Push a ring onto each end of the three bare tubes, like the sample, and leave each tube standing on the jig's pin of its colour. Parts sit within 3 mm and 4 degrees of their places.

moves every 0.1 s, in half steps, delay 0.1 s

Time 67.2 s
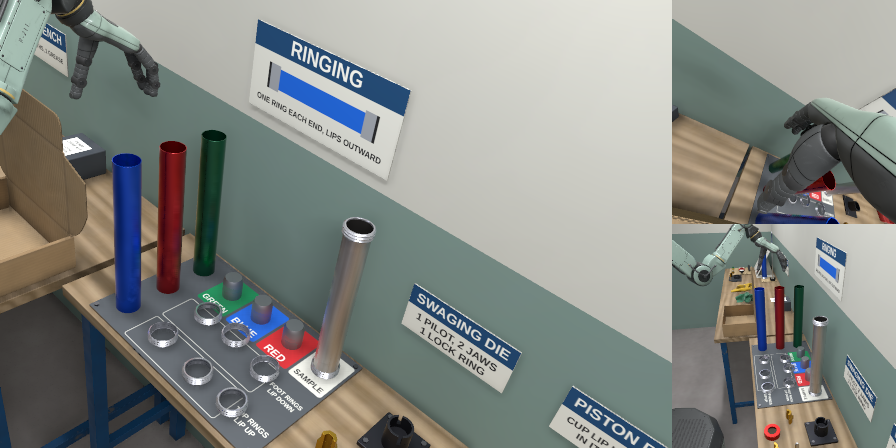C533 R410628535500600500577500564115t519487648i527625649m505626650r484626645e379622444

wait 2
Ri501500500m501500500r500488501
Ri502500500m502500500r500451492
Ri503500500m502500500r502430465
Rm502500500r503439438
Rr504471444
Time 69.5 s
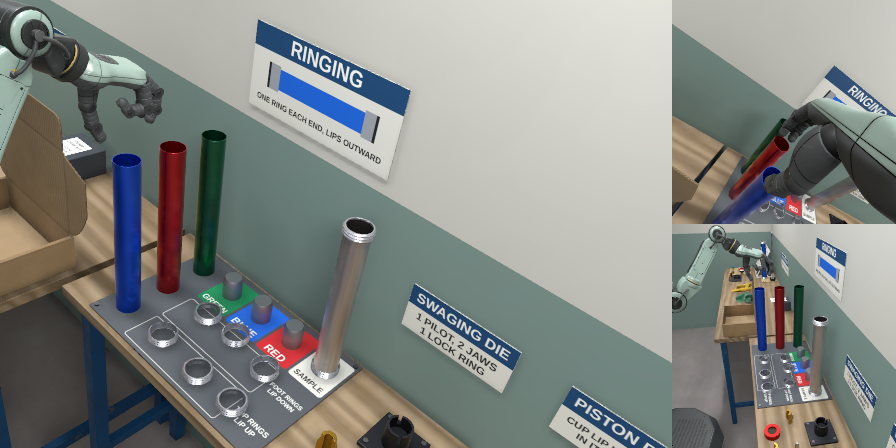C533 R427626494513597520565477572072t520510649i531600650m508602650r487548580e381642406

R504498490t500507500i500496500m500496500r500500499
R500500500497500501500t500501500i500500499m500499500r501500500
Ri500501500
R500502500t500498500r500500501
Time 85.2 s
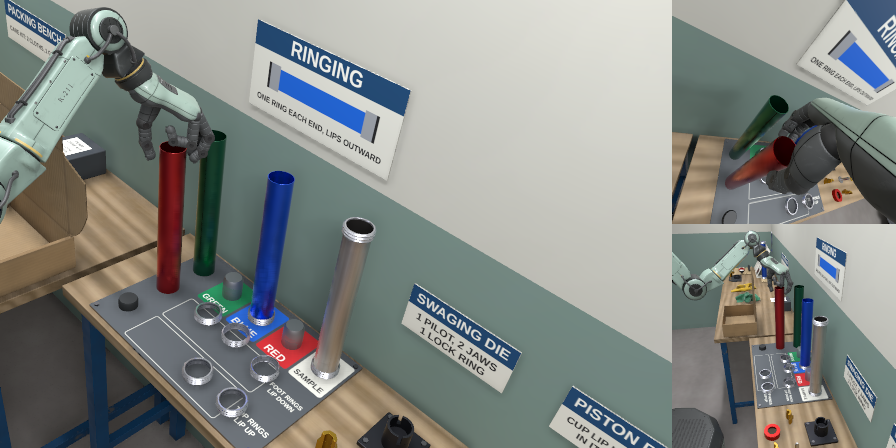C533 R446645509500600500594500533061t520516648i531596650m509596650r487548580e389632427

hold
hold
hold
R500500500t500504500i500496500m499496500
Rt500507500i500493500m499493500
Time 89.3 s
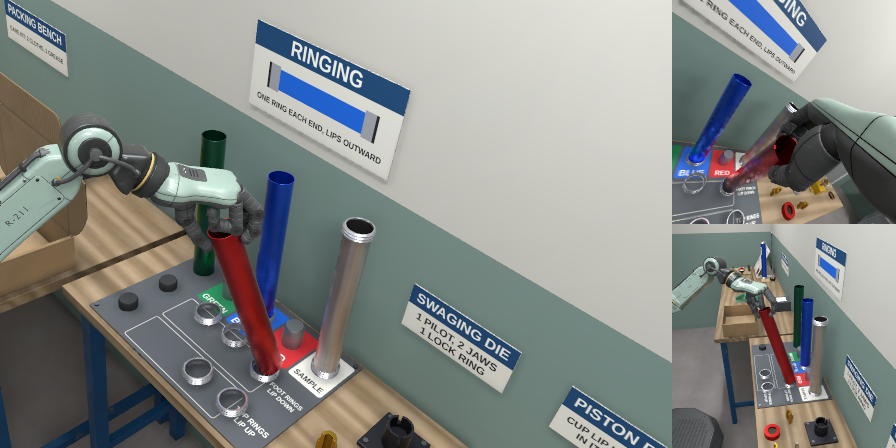C533 R480645447533594511589466531042t520525648i531586650m508586650r487551567e377647384

R502498501499500506500
R525492509497500512500
R549488516494500517500
R562490522491500523500
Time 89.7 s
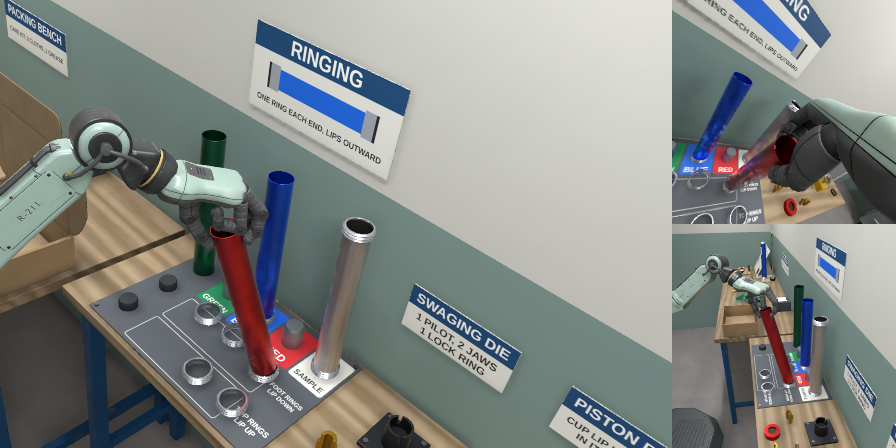C533 R482644448526596509591472531042t520525648i531586650m508586650r487551567e381646387

R565490524492500524500
R563490523494500522500
R555492518494500517500
R543496515494500513500
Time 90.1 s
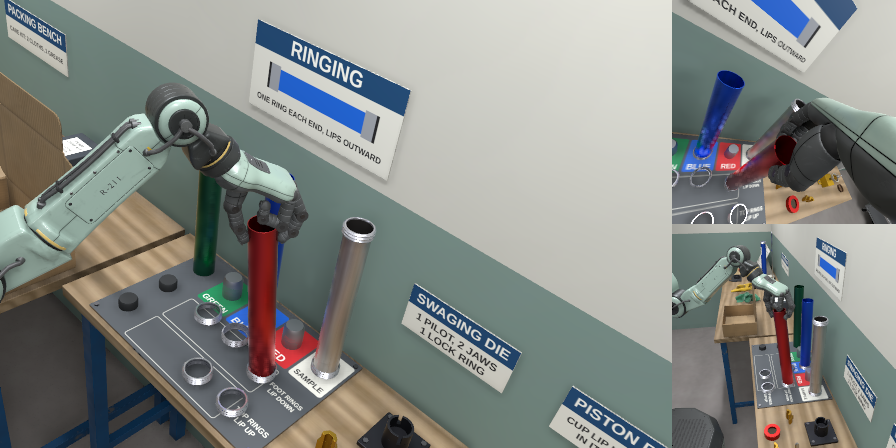C533 R496643453509600503594491533042t520525648i531586650m508586650r487551567e402639399

R531500510496500510500
R525502509497500508500
R517500506
hold
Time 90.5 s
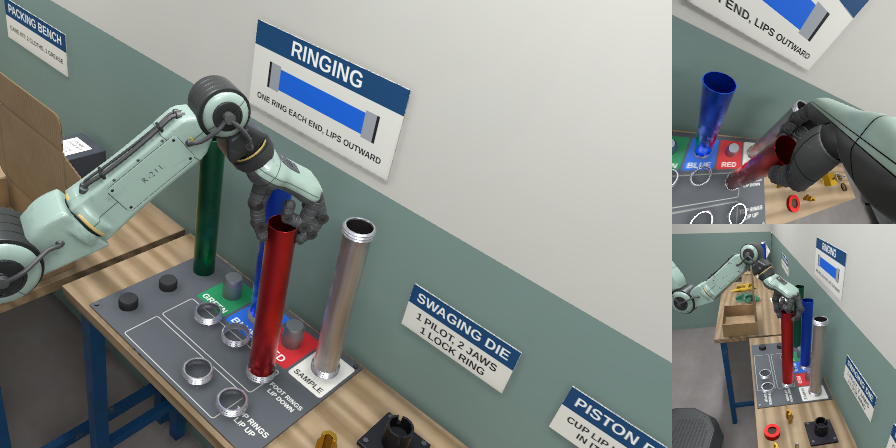C533 R503644455500600500594500533042t520525648i531586650m508586650r487551567e413633404

R500498500500500500500
hold
hold
R500506500
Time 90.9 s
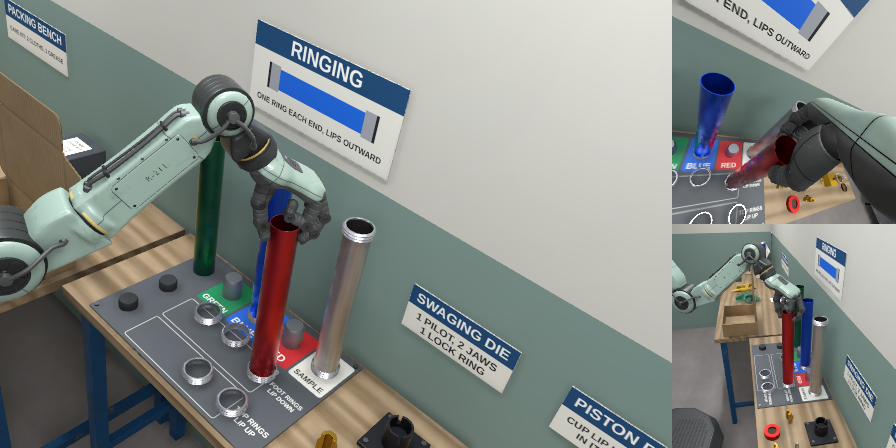C533 R503644455500600500594500533042t520525648i531586650m508586650r487551567e414633404

R500514500
R500514500
hold
R498494499
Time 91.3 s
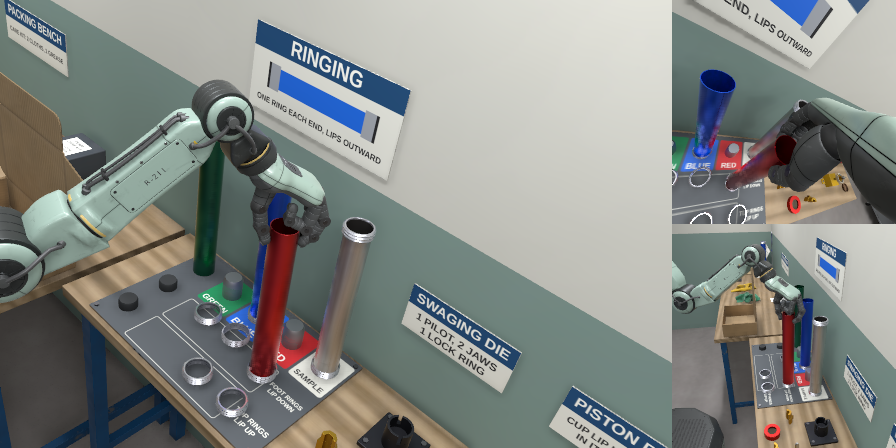C533 R503645455501600500594499533042t520525648i531586650m508586650r487551567e413633404

R500476500
R502452504t504530492
R505440510
R518442535
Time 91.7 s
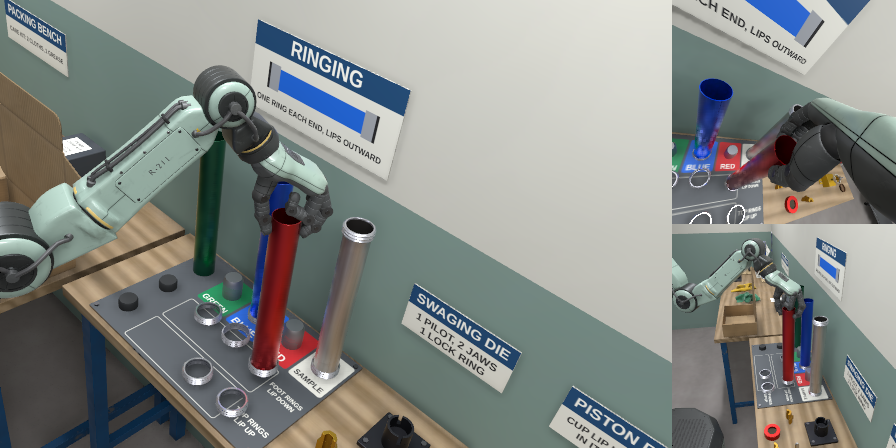C533 R504639456500600500594500533042t520525649i531586650m508586650r487551567e415632405

R535454562
R548468579
R550482583
R542490568
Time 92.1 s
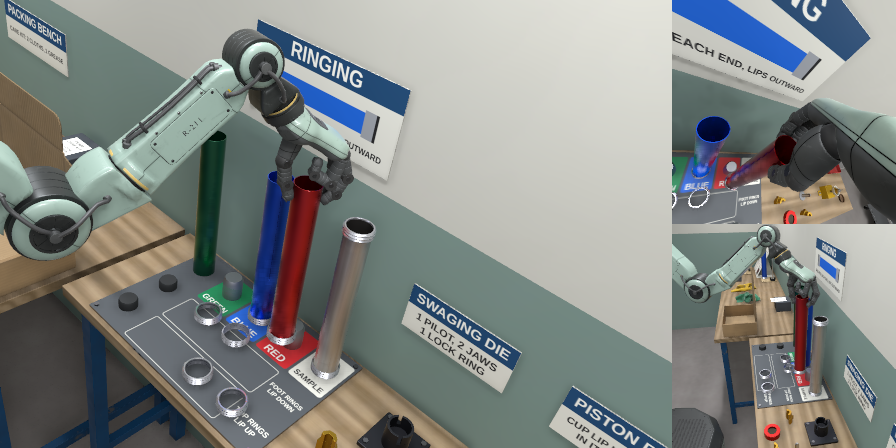C533 R512630470500600500594500533042t521524649i531586650m508585650r487551567e425622415

R527494547
R512496522
R504498505
hold
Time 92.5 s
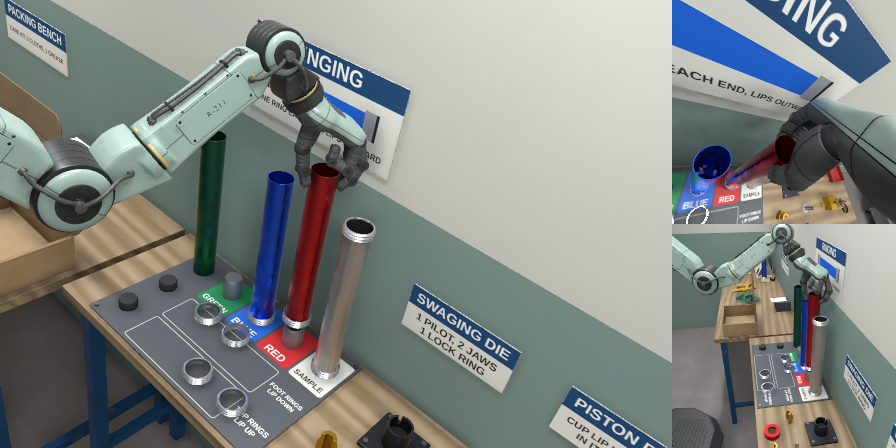C533 R517629479500600500594500533042t521524649i531586650m508585650r487551567e430614421

hold
hold
Rt502530492
hold
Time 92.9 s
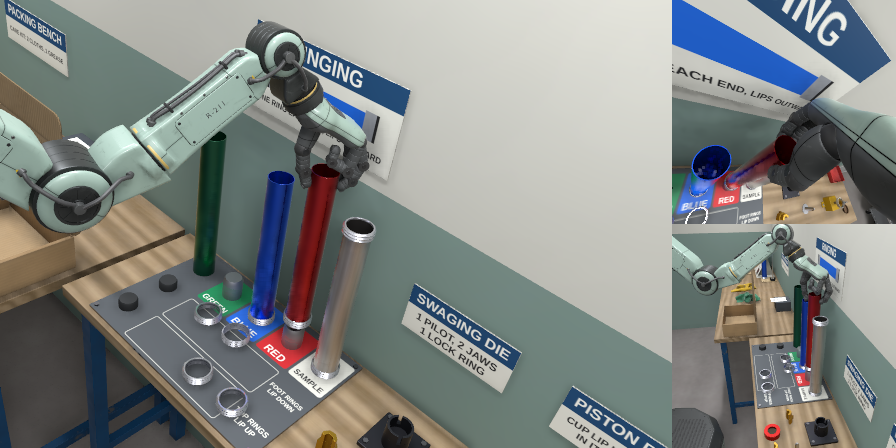C533 R517629479500600500594500533042t521524649i531586650m508585650r487551567e429615421

hold
hold
hold
hold
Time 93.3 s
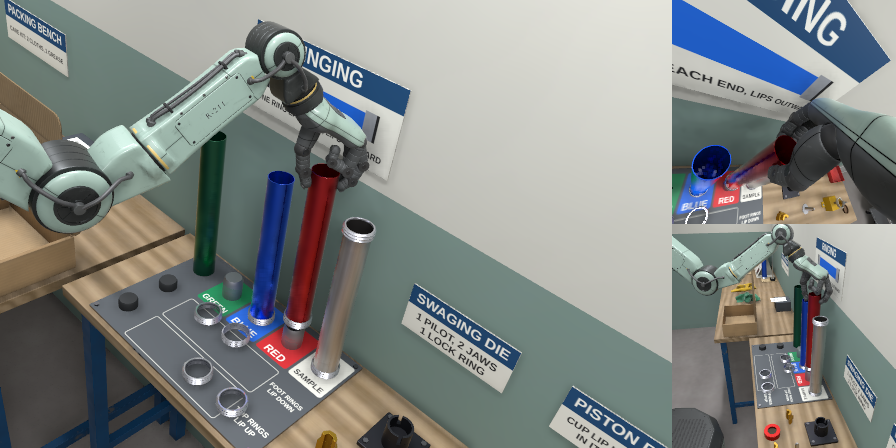C533 R517629479500600500594500533042t521524649i531586650m508585650r487551567e429615421

hold
hold
hold
R498514499
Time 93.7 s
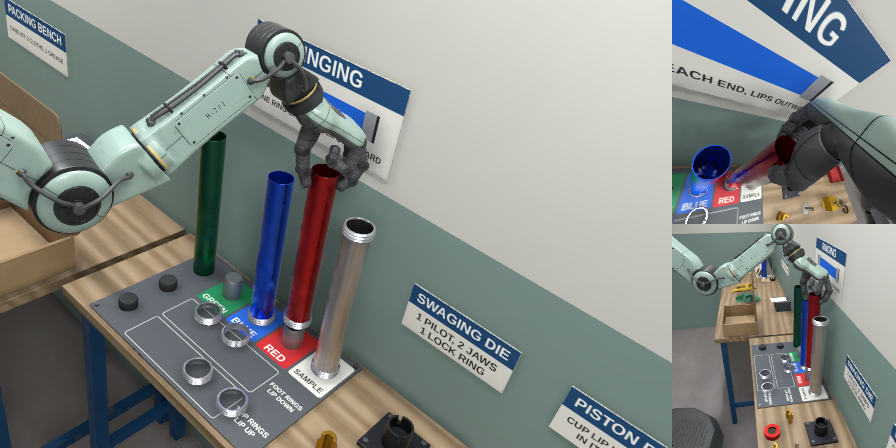C533 R517629479500600500594500533042t521524649i531586650m508585650r487551567e429615421

R498530499
R498534499
R500532500500502500500
R500538500t501530492m500487496
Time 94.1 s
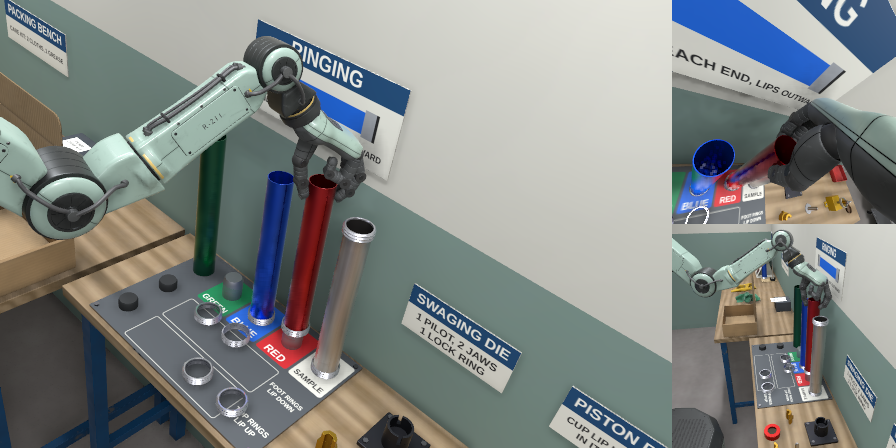C533 R517636479500600500594500533042t521524649i531586650m508585650r487551567e428617420

R497542501
R500536500
R500526500
R498514499
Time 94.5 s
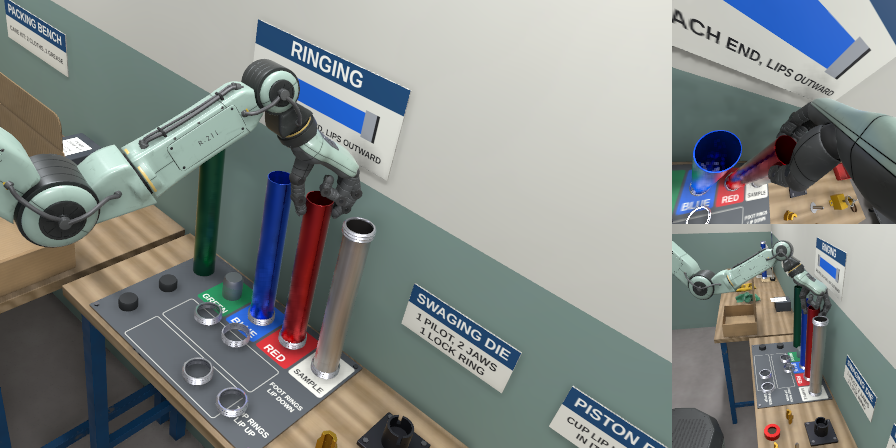C533 R517644479500600500595500532042t520525648i532586650m508586650r487551567e425619419

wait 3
R500502500t502522495i498488498m500490497
Rt500508499i499496499m500496499
Rt500499500i500501500m500501500
hold
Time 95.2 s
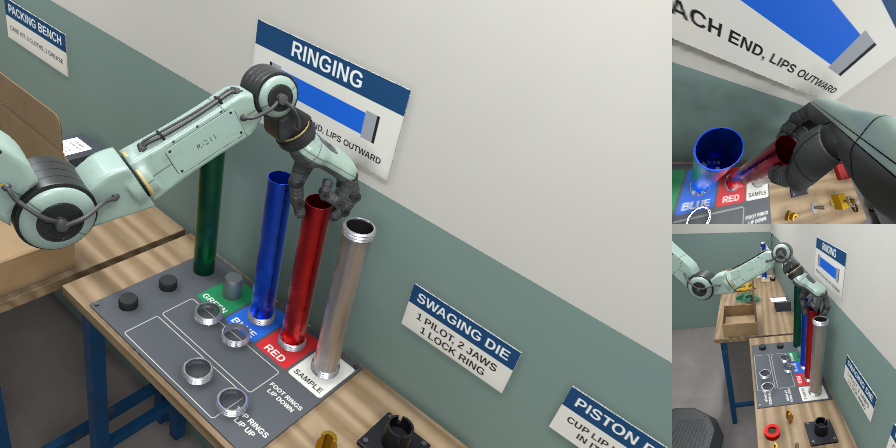C533 R517645479500600500595500532043t520524649i531586650m508586650r487551567e425620418

Ri500501500m500501500
Rt500500499i500501500m500501500
Rt500498500i500503500m500503500
Rt500494500i500507500m500507500r500499503
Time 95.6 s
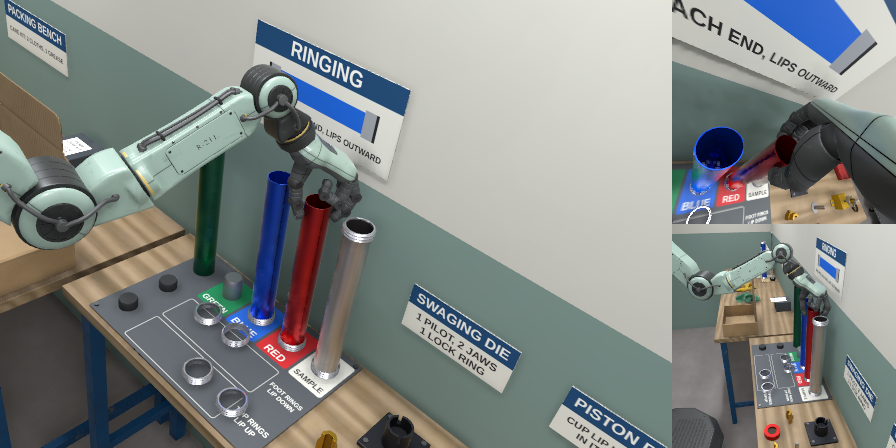C533 R517646479500600500595500532047t519522648i532589650m508588650r487551567e425620418

Rt500493501i499508500m500508500r500497507
Rt500496500i499505500m500505500r500497508
Rr500498508
Rr500500506
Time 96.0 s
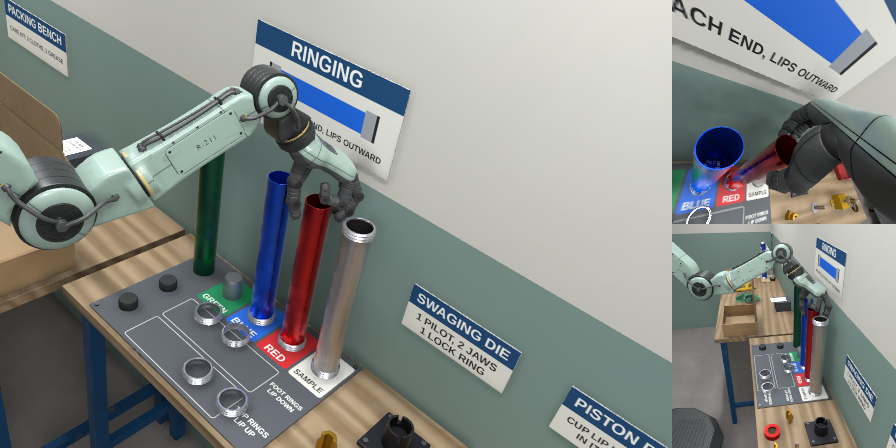C533 R517646479500600500595500532061t519516649i531596650m508596650r487548575e425620418

R500494500
R500474500
R498456499
R493454489502500497500
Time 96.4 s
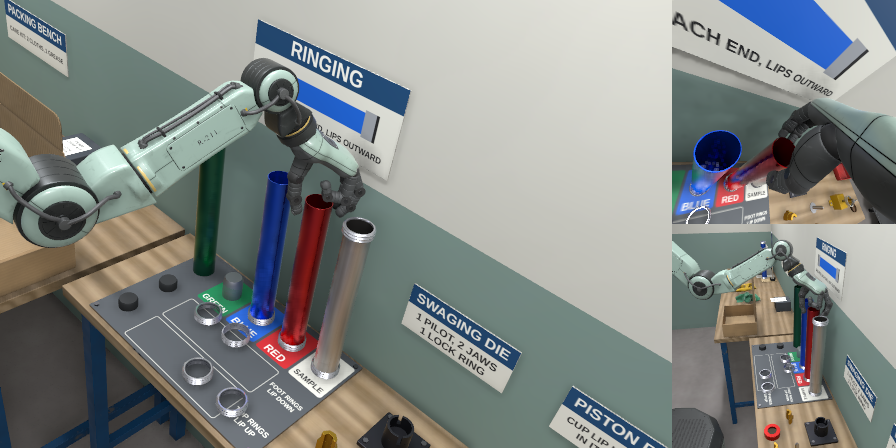C533 R517641479500600500595500532060t519516648i531596650m508596650r487549579e425620419

R490464475504500493500
R483480452508500486500
R474490432510500480500
R467508423512500477500
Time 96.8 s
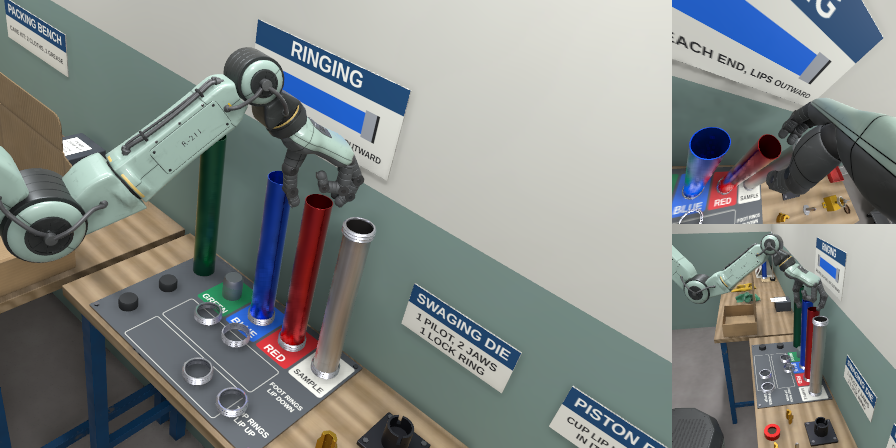C533 R514635471509599505594490532060t519516648i531596650m508596650r487549579e423623415

R466526422512500477500
R464548426510500480500
R464572436507500485500
R468590449506500490500
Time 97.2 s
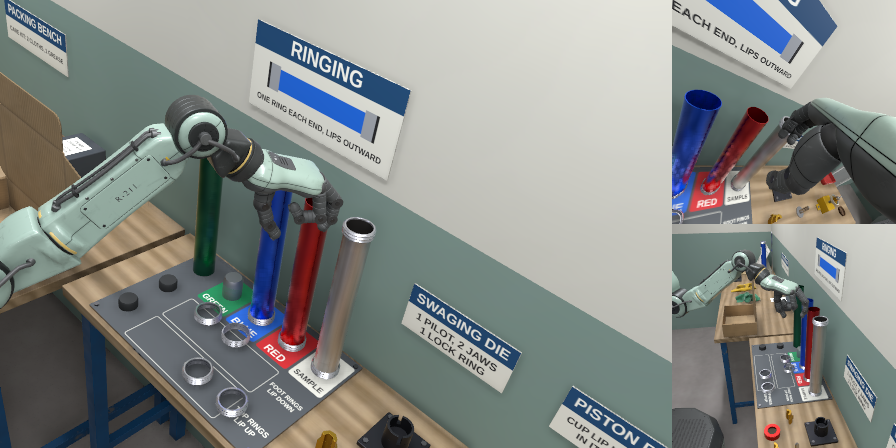C533 R507642455525596513591472530060t519516648i531596650m508596650r487549579e405638399

R470600458504500493500
R473604464500500496500
R474604470
R475602473
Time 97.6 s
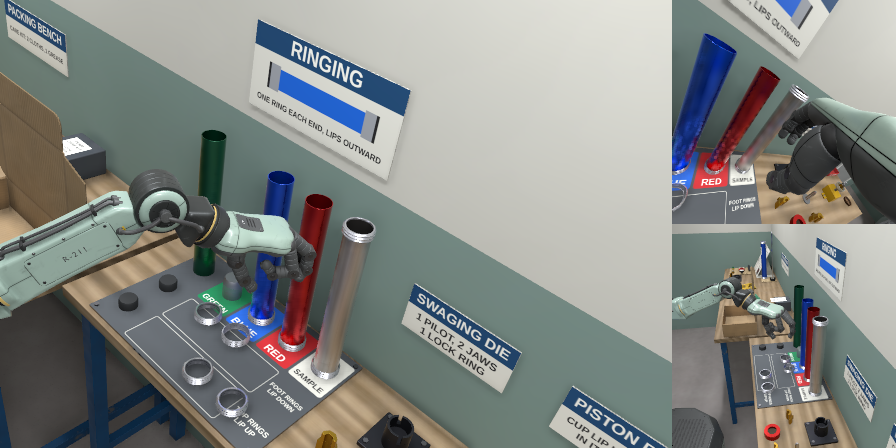C533 R501664446530594515589467530060t519516648i531596650m508596650r487549579e387645387

R475602475
R475602475497500501500
R475602473496500502500
R475600473494502506500
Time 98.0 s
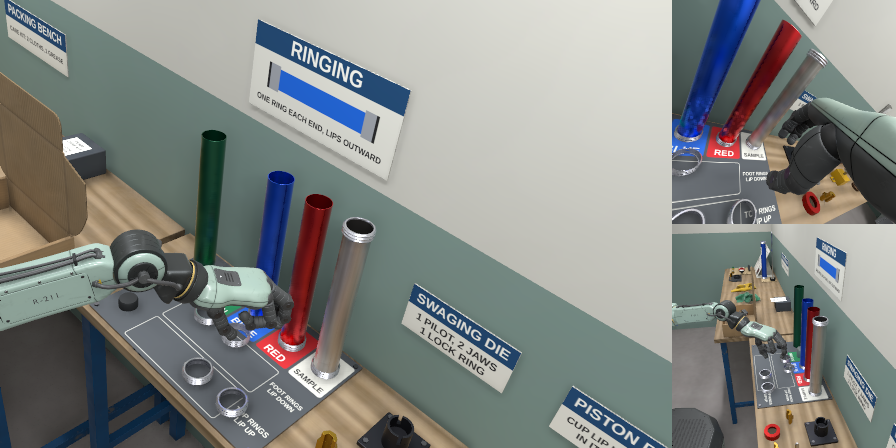C533 R495687440529595514590468530060t519516648i531596650m508596650r487549579e376647382

R475596473492502509500
R478582475493500512500
R484560481493500512500
R491536488493500507500
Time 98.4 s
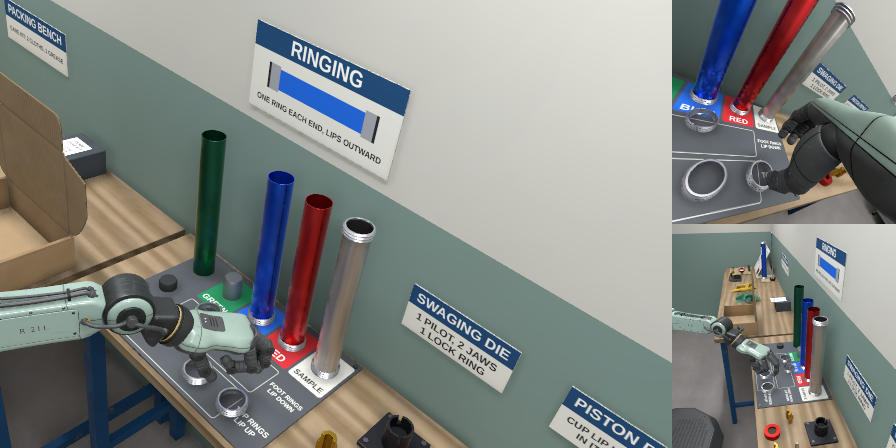C533 R490707434522597509592476531060t519516648i531596650m508596650r487549579e373647380

R496514495
hold
hold
hold
R504512500499500506500t500497500i500503500m500503499
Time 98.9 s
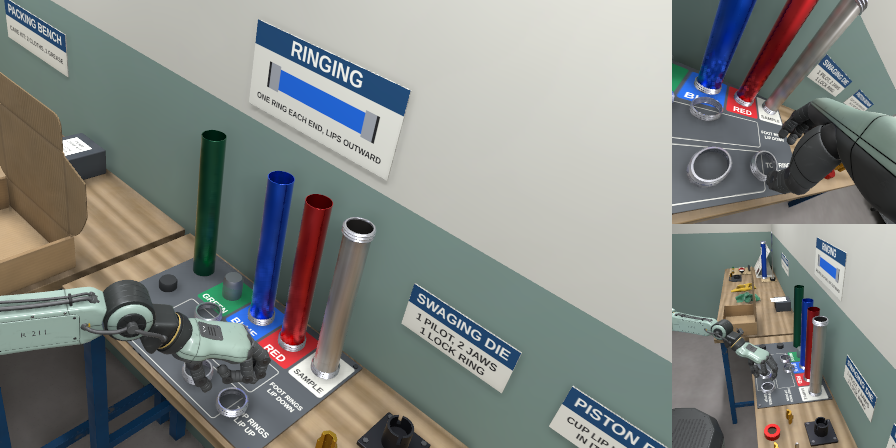C533 R489710433520598507592479532060t519516648i531596650m508596650r487549579e373647380

R511524502496500514500t500496500i500504500m500504499
R514532504494500517500
R513536506494500517500m500502500
R511538505495500516500
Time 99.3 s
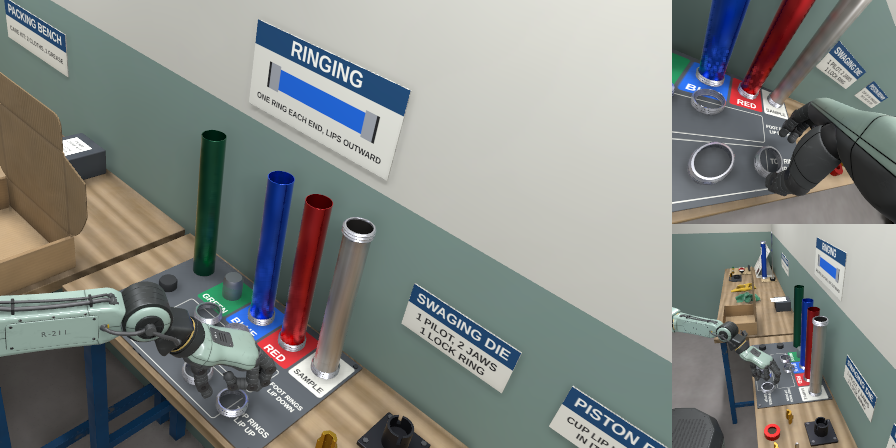C533 R491716433510599503594490532067t519513648i531600650m508599649r487549579e379646383

R508534503494500513500
R503532502496500510500
R502528501499500506500
R500516500
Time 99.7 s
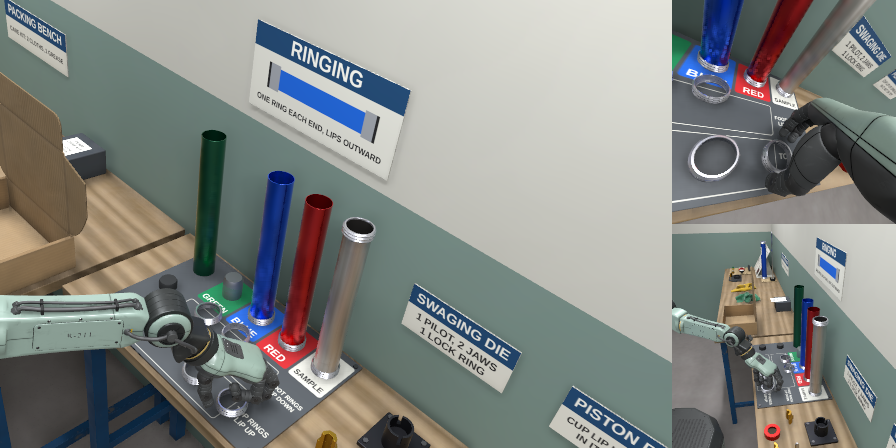C533 R492724434501600500595499533068t519513648i531600650m508600650r487549579e387645386

R500504500
hold
hold
Rt500505500i500497500m500497500
Rt500508500i500493500m500493500
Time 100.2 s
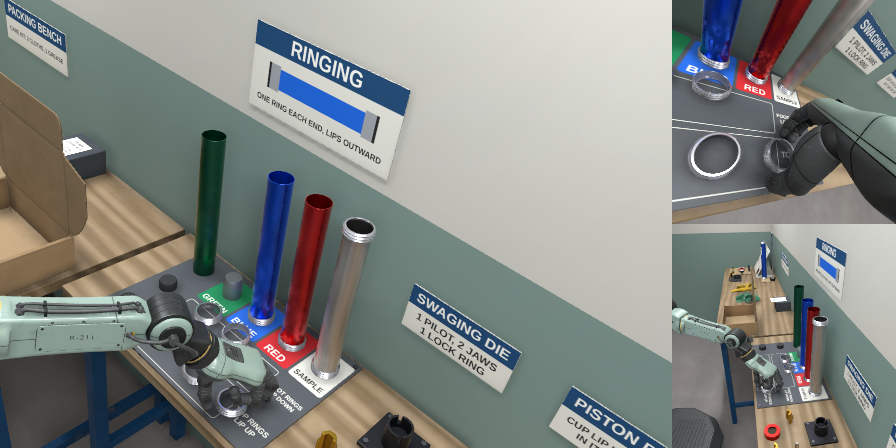C533 R492725434500600500595500533068t519513648i531600650m508600650r487549579e389645387

Rt500511500i500490500m500490500
Rt500510500i500489500m500489500
Rt500504500i500498500m500499500
Rt501517497i499494499m500495498r500500497
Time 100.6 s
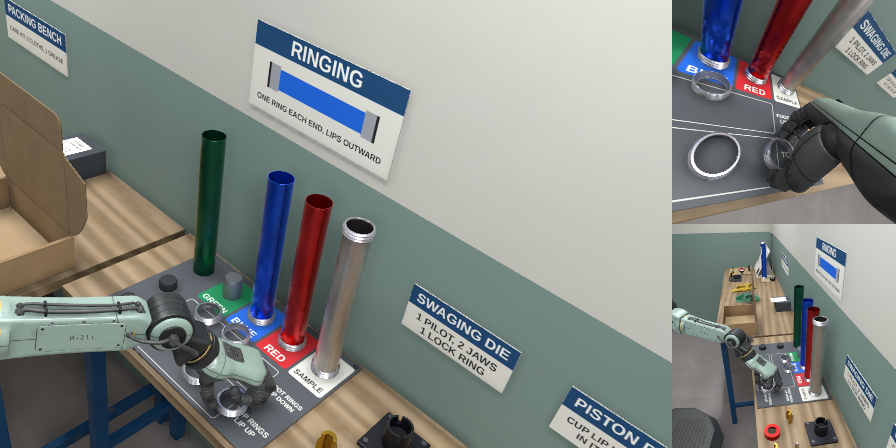C533 R492725434500600500595500533053t519519649i531591650m508591650r487549579e389645387

Rt503530493i498489497m499490496
Rt503532492i498485497m499486496r500500496
R500488500t503533492i498482497m499483496r500500497
R499464502t502532492i499481497m500483496r500500497
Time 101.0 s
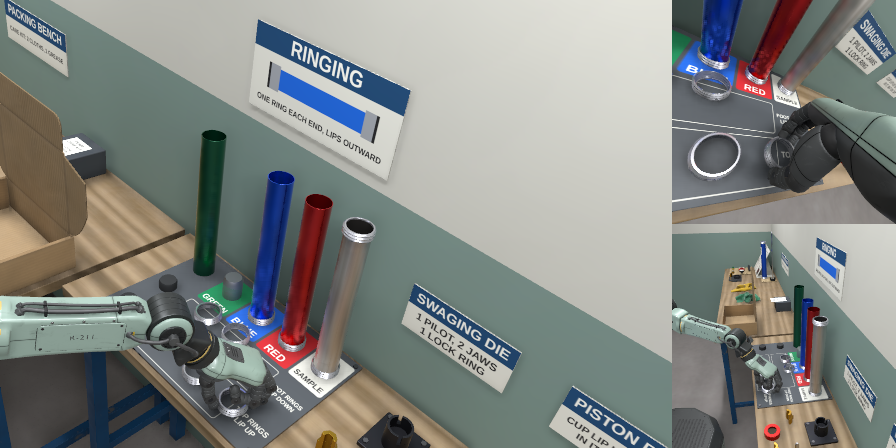C533 R492725434500600500595500533051t520523648i530593650m507592649r487549576e388645387

R500442507504502493500r500500497
R503428518508502484500r500501497
R503416525511502479500
R505406529514502473500i498483497r500501497
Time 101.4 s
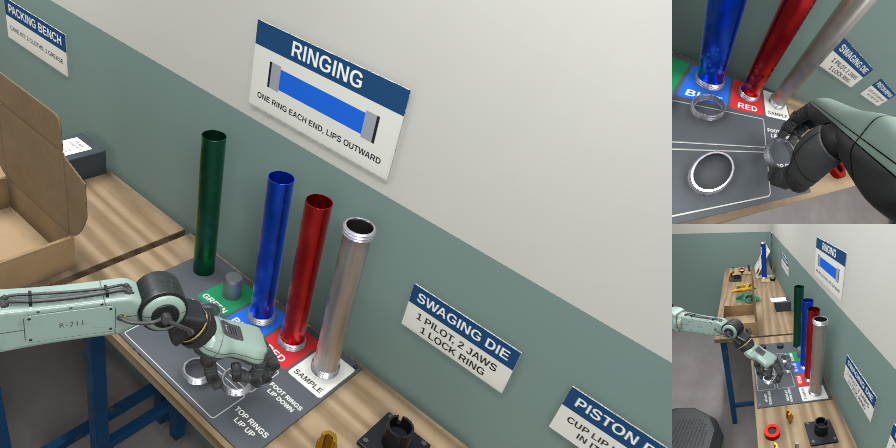C533 R492711437509600504594491531051t520522648i531592650m508592650r487549572e384646385

R504404531515502476500
R504402531512502481500r500501497
R505402534509502485500
R506402532507502488500
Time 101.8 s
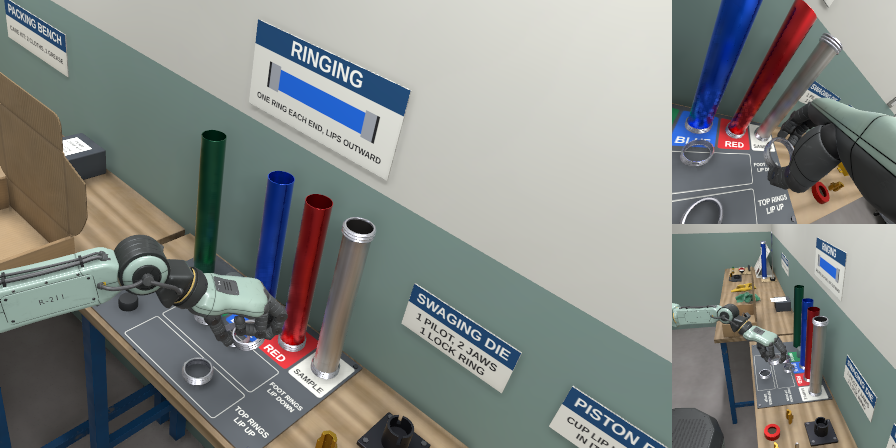C533 R494689444525596513592472528051t520522648i531592650m508592650r487550569e378647383

R506400532506502494500r500501499
R504400531505500496500
R504400531504500498500
R506400532503502499500
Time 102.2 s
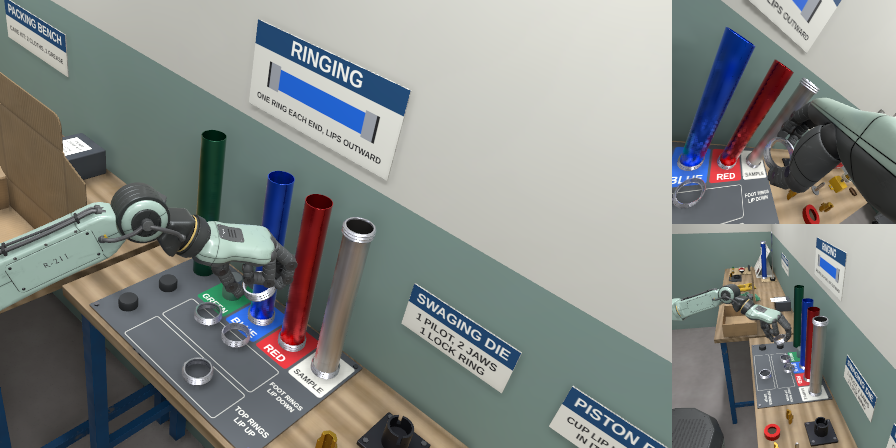C533 R495666451530594517590466526051t520522648i531592650m508592650r487551568e380646385

R509400534503502499500
R514404539
R521410546498502499500
R533416553497504498500
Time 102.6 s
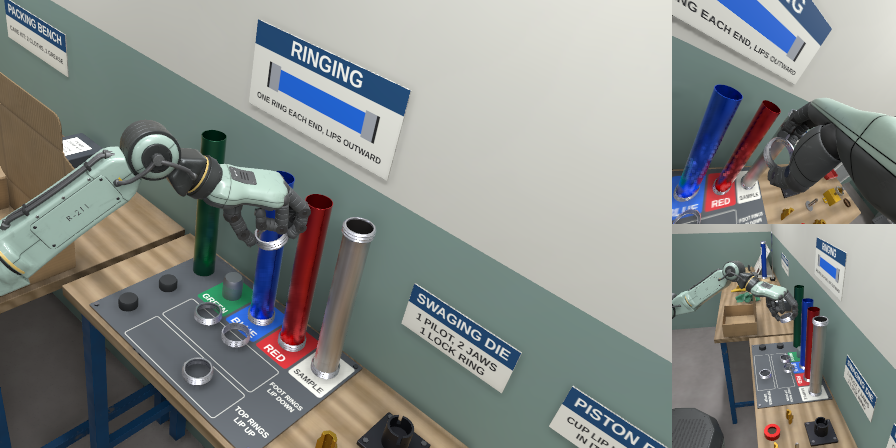C533 R498644459531593518591465524051t520522648i531592650m508592650r487551568e390644393

R543432560495504497500
R555452567491504495500
R554472561491504495500
R544488546493504496500
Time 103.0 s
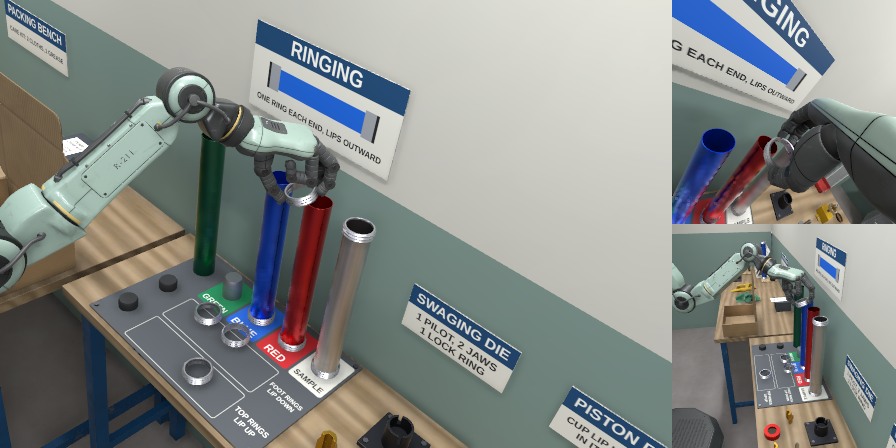C533 R508631473534593512590464523051t520522648i531592650m508592650r487551567e405636407

R527498528496502495500
R511502509
hold
R499500497500500500500
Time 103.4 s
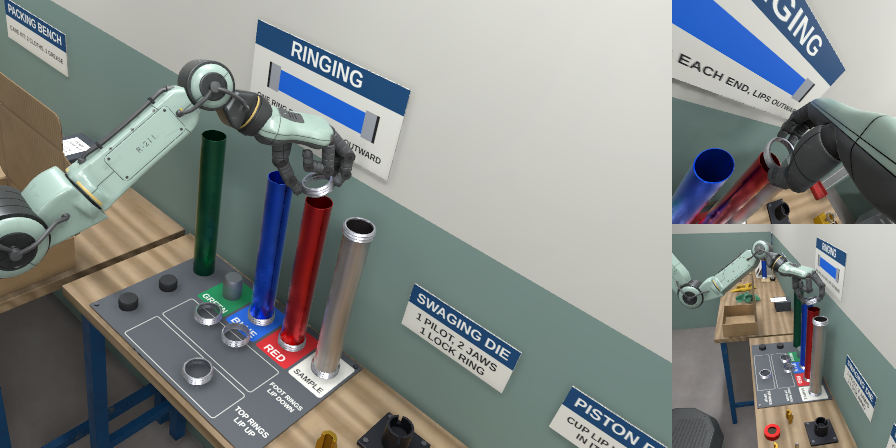C533 R514630478536593509590463522051t520522648i531592650m508592650r487551567e410631413

R500500500
hold
hold
R498514499
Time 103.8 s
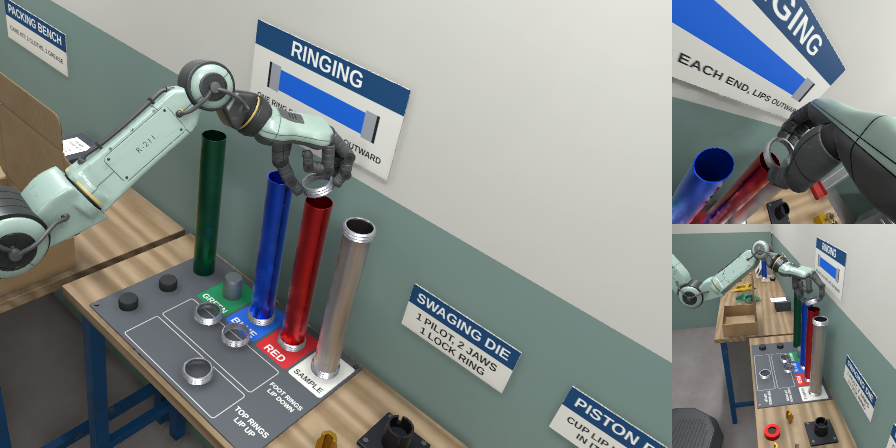C533 R514630478536593509590463522051t520522648i531592650m508592650r487551567e410631413

R498526499
R501526498
R504518500501500503500
R508510503499500506500
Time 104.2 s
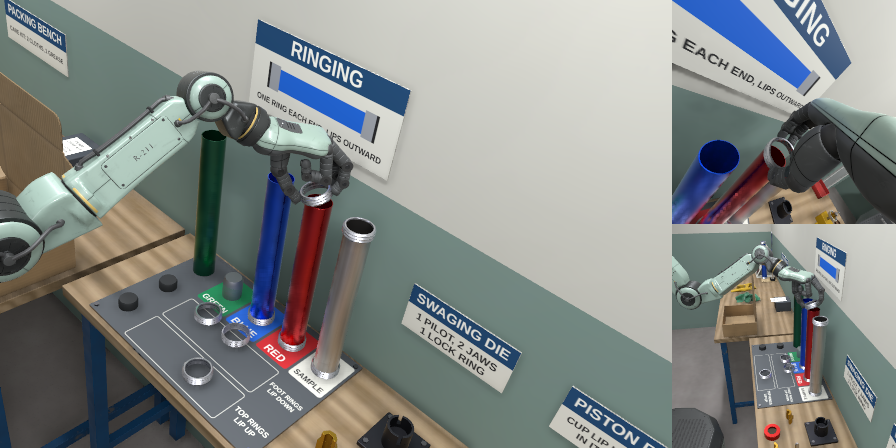C533 R514635478536593509590463522051t520522648i531592650m508592650r487551567e409632412

R508504503497500508500
R508500503498500511500
R509502501498500515500
R511500502496500518500
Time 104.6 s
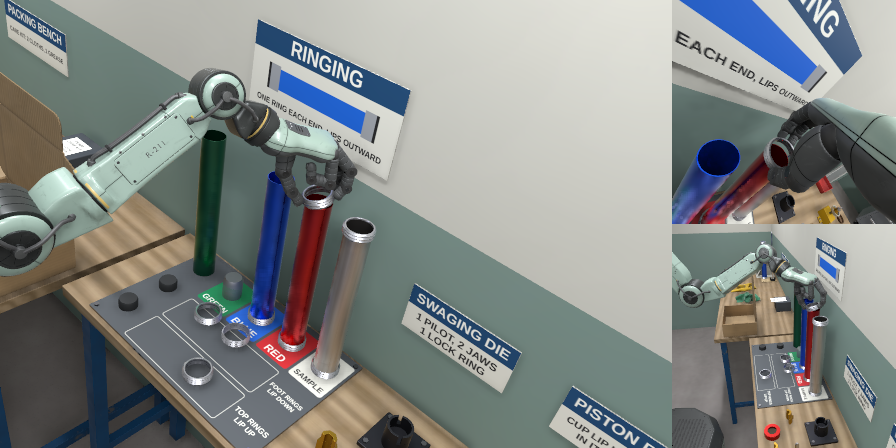C533 R515636478529595507593470523051t520522648i531592650m508592650r487551567e412630414

R512502503494500522500
R511504505494500525500
R511504502494500525500
R506504501495500520500
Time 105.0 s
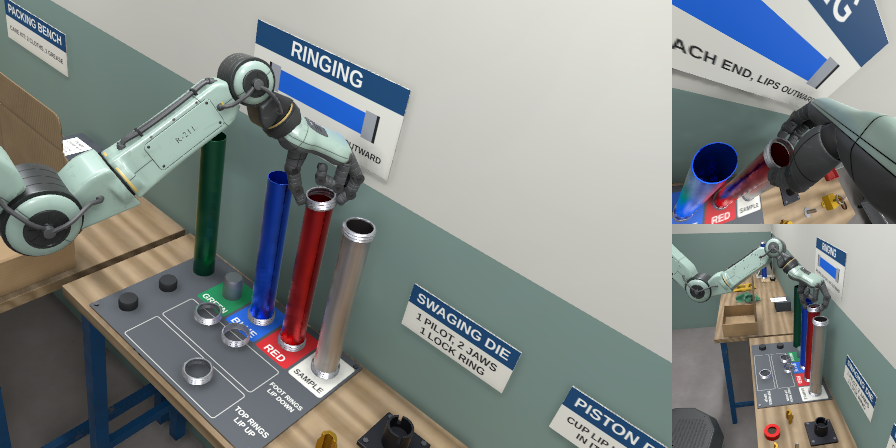C533 R517638479512599503596488524051t520522648i531592650m508591650r487551567e420624418

R502504501495500516500
R500504500498500511500
R498506499499500506500
R497508498
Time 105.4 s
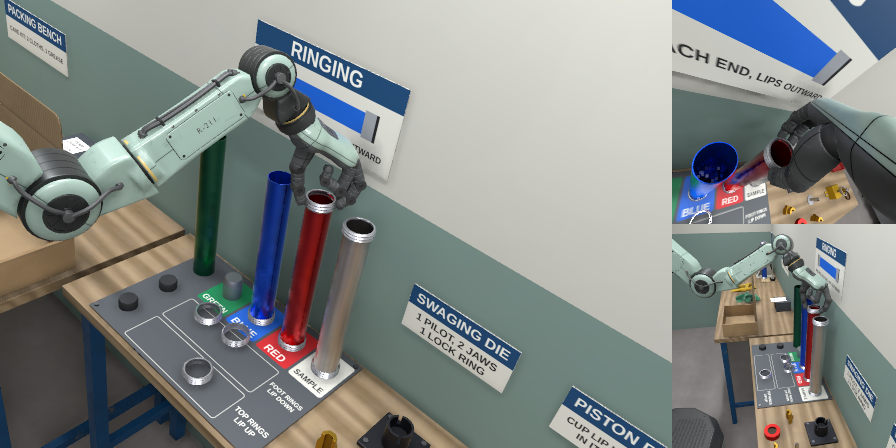C533 R517639479501600500597499524051t520522648i531592650m508592650r487551567e426618420

R498510499
R498512499
R500512500
R500512500
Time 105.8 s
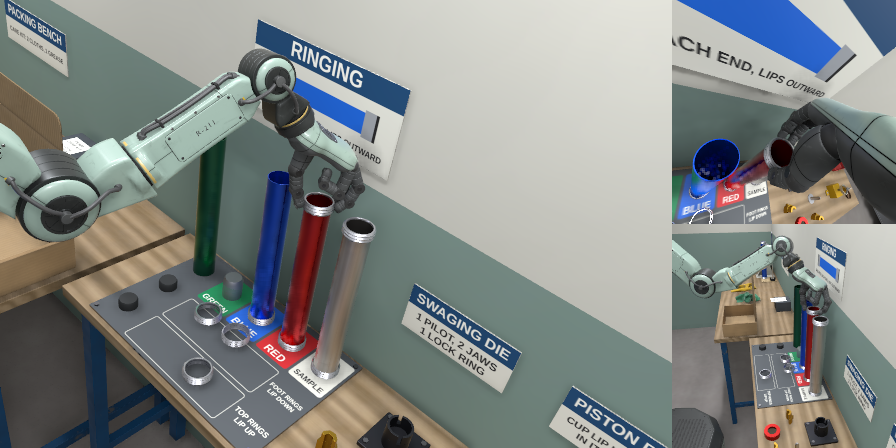C533 R517640479501600500597499524050t520522648i531592650m508592649r487551567e425619420

hold
R500508500
R500504500
R500502500
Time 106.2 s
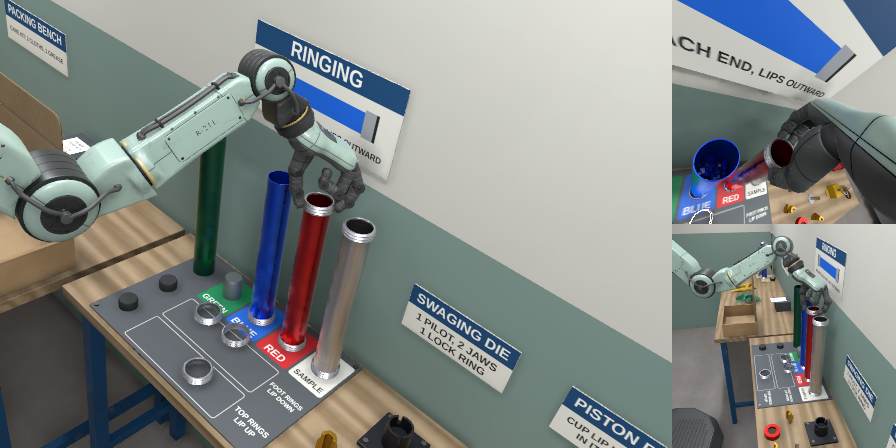C533 R517640479501600500597499524050t520522648i531592650m508592649r487551567e425619420

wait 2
Rt500517497i498491499m501492498
Rt499500500i500499500m500499500
Rt500499500i500501500m500501500
hold
Rt500501500i500501500m500501500
